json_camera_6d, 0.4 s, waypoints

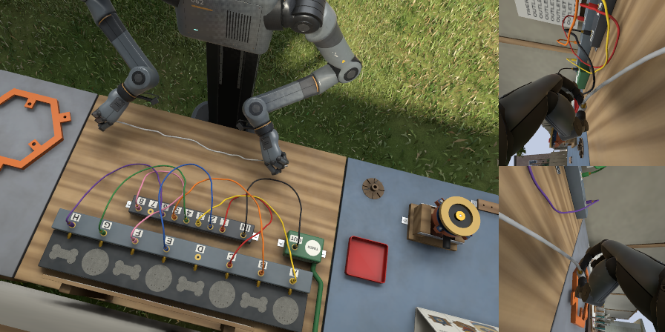R -507 -160 1274, -75 14 65, -30 80 -52, 1, tips 17 33 107, 25 57 109, 6 44 64, -13 41 57. L 113 -2 1271, 60 46 65, 5 -83 55, 1, tips 17 -33 107, 25 -57 109, 6 -44 64, -13 -41 57. Base. Camera 1236, 9 -37 -92
{"right": {"position": [-0.507, -0.160, 1.274], "rotation": [0.593, 0.582, 0.556, -0.299, 0.800, -0.520], "gripper": 0.001, "thumb": [0.017, 0.033, 0.107], "index": [0.025, 0.057, 0.109], "middle": [0.006, 0.044, 0.064], "ring": [-0.013, 0.041, 0.057]}, "left": {"position": [0.113, -0.002, 1.271], "rotation": [-0.800, 0.301, 0.520, 0.046, -0.833, 0.552], "gripper": 0.001, "thumb": [0.017, -0.033, 0.107], "index": [0.025, -0.057, 0.109], "middle": [0.006, -0.044, 0.064], "ring": [-0.013, -0.041, 0.057]}, "base": [0.000, 0.000, 0.000]}

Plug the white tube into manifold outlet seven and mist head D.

{"right": {"position": [-0.477, -0.138, 1.213], "rotation": [0.791, 0.451, 0.415, -0.269, 0.864, -0.426], "gripper": 0.000, "thumb": [0.019, 0.041, 0.104], "index": [0.024, 0.048, 0.103], "middle": [0.006, 0.045, 0.063], "ring": [-0.013, 0.042, 0.057]}, "left": {"position": [0.080, 0.016, 1.204], "rotation": [-0.926, 0.160, 0.341, 0.033, -0.869, 0.495], "gripper": 0.000, "thumb": [0.019, -0.039, 0.104], "index": [0.025, -0.050, 0.105], "middle": [0.006, -0.045, 0.063], "ring": [-0.013, -0.042, 0.057]}, "base": [0.000, 0.000, 0.000]}
